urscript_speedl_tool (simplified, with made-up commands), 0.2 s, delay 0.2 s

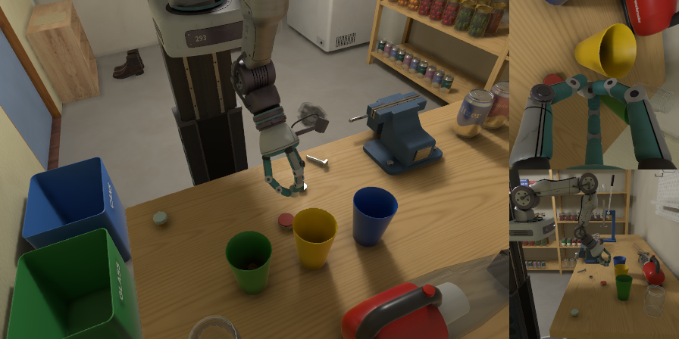R 46 472 442, 30 78 -55, -57 -32 -76, 11, tips 0 -16 122, 4 2 118, -14 8 122. Camera 609, -5 69 73, 100 7 0

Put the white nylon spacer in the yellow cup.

speedl(in_tool([0.089, 0.058, 0.118, 0.06, -0.08, -0.01]), a=5)
rq_move(255)
set_thumb([0.000, 0.000, 0.000])
set_index([0.000, 0.000, 0.000])
set_middle([0.000, 0.000, 0.000])
